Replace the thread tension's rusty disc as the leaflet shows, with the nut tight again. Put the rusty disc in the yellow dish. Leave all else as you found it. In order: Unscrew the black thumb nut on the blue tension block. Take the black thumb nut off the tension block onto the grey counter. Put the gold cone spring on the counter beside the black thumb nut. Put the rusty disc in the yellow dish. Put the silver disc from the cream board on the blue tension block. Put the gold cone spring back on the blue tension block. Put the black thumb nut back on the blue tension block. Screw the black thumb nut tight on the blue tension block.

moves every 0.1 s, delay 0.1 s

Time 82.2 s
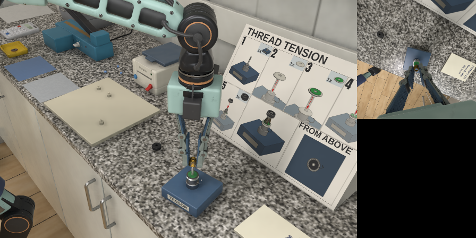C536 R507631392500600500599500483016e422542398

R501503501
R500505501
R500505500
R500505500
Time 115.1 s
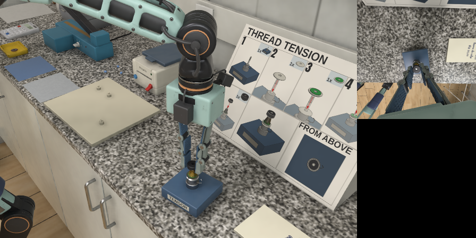C536 R507634392500600500578500437023e423542402

R499500499499555500500
R499500498499554500500
R499500498499554500500
R499500498499554501500
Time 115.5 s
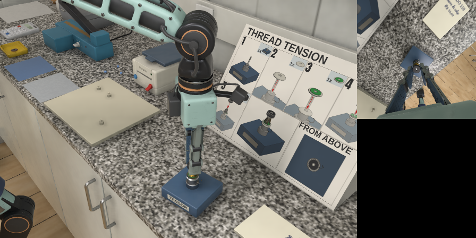C536 R507634392500600500497500400023e423541407

R499500498499553501500
R499500498499554500500
R499500498499554500500
R499500498499555501500
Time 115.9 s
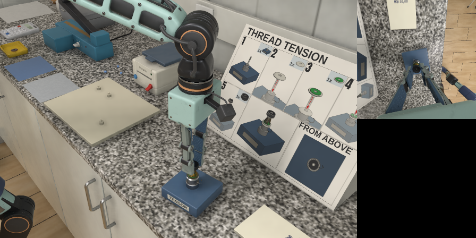C536 R507634392500600501433501426023e424542409

R499500498499553501500
R499500498499554501500
R499500498499555501500
R499500498499555501500
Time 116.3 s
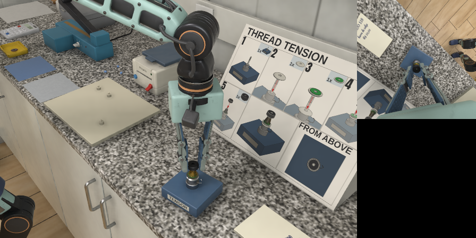C536 R507634392500600501400500496023e425542413

R499500498499554501500
R499500498499553501500
R500500497499555501500
R500500497499554501500
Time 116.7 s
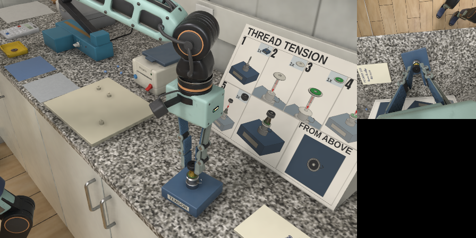C536 R507634393501600501429500570023e425543417

R500500497499550501500
R500500497499532501500
R500500497499512500500
hold
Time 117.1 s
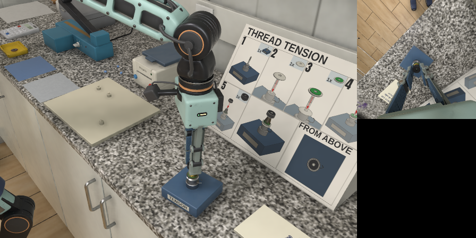C536 R507634393500600501479499598023e426545419

hold
R500500500500500500500
hold
R500500500500500500490
hold
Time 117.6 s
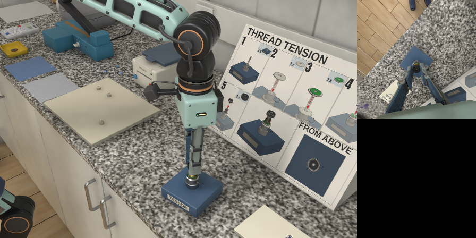C536 R507634393500600501480499598023e426545419

R500500499500499500515
R500500498499495500512
R499500497499490500500
R499500499500474500500
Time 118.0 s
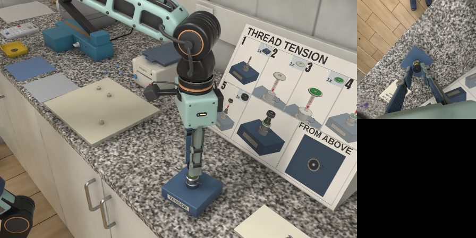C536 R507634392500600500477500597033e426545419

R500500500501457500500
R500500501501449500500
R500500500500447500500
R500500500500446500500
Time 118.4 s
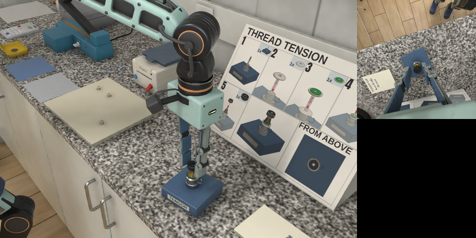C536 R507634392500600500429500571035e426543417

R500500500500446500500
R500500500500446500500
R500500501500447500500
R500500500501447501500
